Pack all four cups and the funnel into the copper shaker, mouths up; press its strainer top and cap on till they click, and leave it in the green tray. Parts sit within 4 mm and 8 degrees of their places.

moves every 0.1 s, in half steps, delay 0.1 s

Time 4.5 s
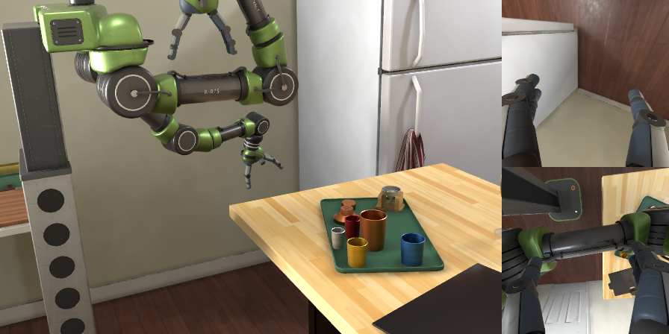C519 R469541586500600500593500538126t500425646i512574647m488574647e510566606 L504689775535588532416545470126t500575645i512426647m488426647e432628707

hold
hold
hold
hold
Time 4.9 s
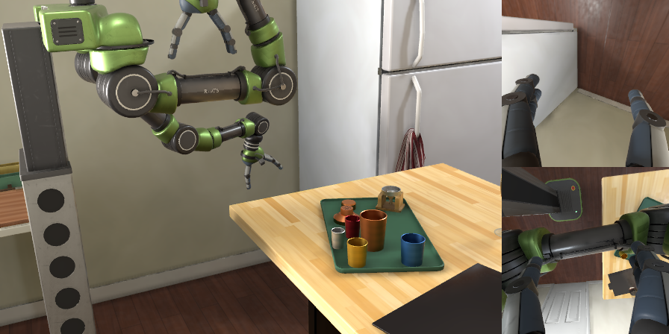C519 R468541589500600500593500538126t500425646i512574647m488574647e509566607 L503690776535588532416545470126t500575645i512426647m488426647e432628708

hold
hold
hold
hold
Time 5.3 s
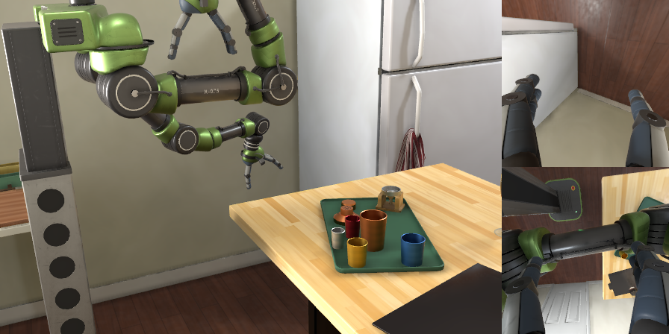C519 R468541588500600500593500538126t500425646i512574647m488574647e509566607 L503690776535588532416545470126t500575645i512426647m488426647e432628707

Rt500502500i500498500m500498500
R498502499500504502500t500511500i500489500m500489500
R497504497501508506500t500512500i500488500m500488500
R498508499501518512500t500511499i500489499m500489499
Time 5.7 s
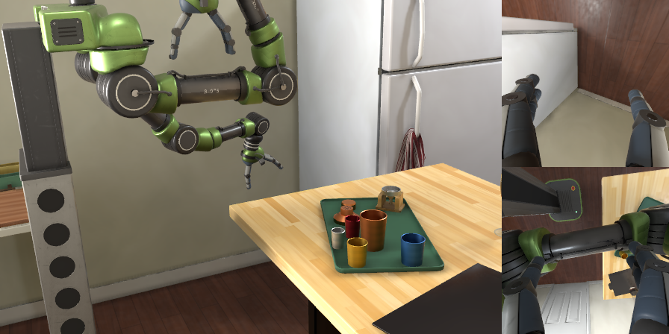C519 R468541589500600500593500537125t500428646i512570647m488570647e509566607 L503690776535588532416545470126t500575645i512426647m488426647e432628708

R499512502503528520500t500510499i500490499m500490499
R501514506504536526500t500511500i500489500m500489500
R504516507505540528500t500512500i500488500m500488500
R506518509505542528500t500513500i500487500m500487500
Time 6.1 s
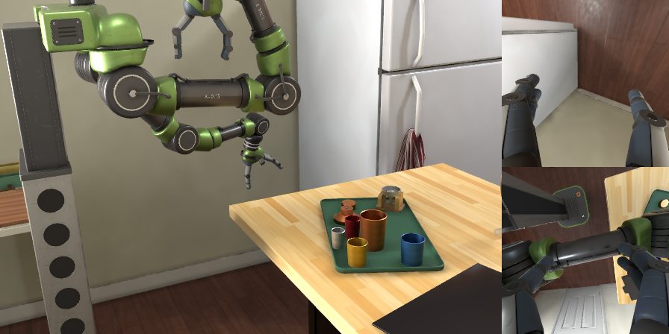C519 R468543589489599502597510523092t500445645i512554647m488554647e511571601 L503690776535588532416545470126t500575645i512426647m488426647e432628707

R509518512507544527500t500512500i500488500m500488500
R514518513507544527500t500512500i500488500m500488500
R518518516509544527500t500512500i500488500m500488500
R523520517511544526500t500512500i500488500m500488500
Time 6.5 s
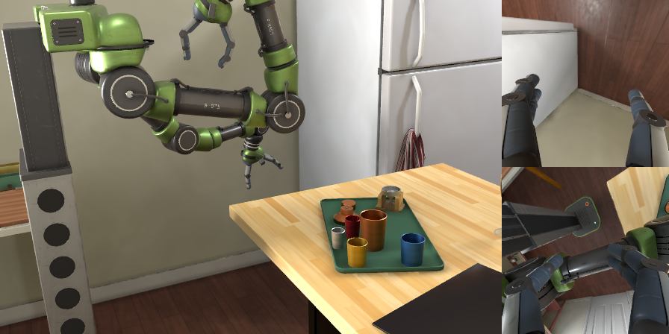C519 R470546592475596509597525500063t500459646i512540647m488540647e513580591 L503690776535588532416545470126t500575645i512426647m488426647e432628708

R527520518510546524500t500502500i500498500m500498500
R531522517510546522500t500511498i500492499m500492499
R535524518510546522500t500504500i500496500m500496500
R540528519511546520500t500511498i500491499m500491499
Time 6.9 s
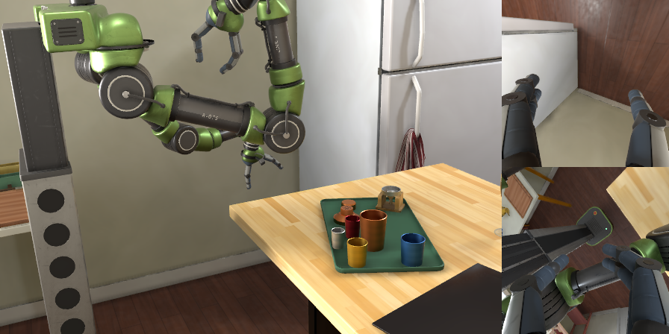C519 R474549595466592522590539478045t500469645i512531646m488531646e513589581 L503690776535588532416545470126t500575645i512426647m488426647e432628708

R546532519511548518500t500500501i500499501m500499501
R552536518510548516500i500500501m500500501
R556540517510550516500i500501500m500501500
R562546515510550514500
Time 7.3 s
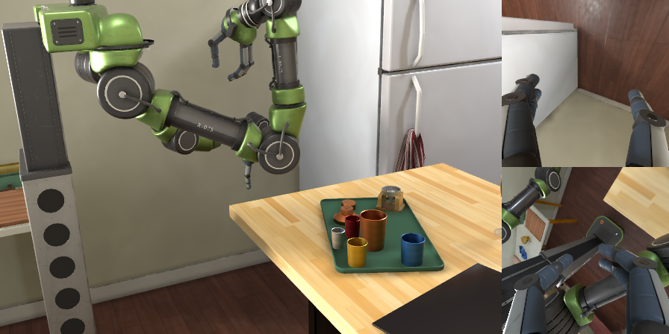C519 R482554599464586536576549458039t500472645i512528647m488528647e509599572 L503690776535588532416545470126t500575645i512426647m488426647e432628708

R565552513507550513500
R569558512505550511500
R573564511502550510500
R576572508500552508500
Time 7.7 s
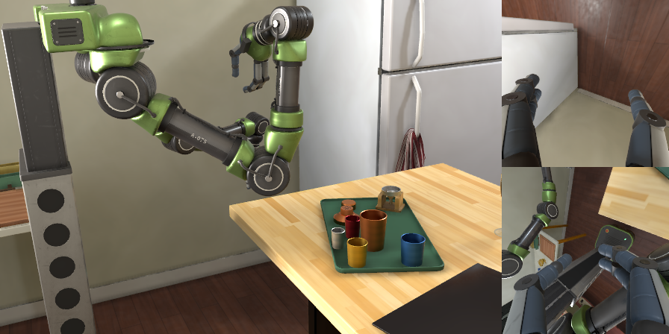C519 R493563602469582549558557441039t500471646i512527646m488527646e504610564 L503690776535588532416545470126t500575645i512426647m488426647e432628708

R580580505498552507500
R579586501496552507500
R580592497493552506500
R579598493489550505500
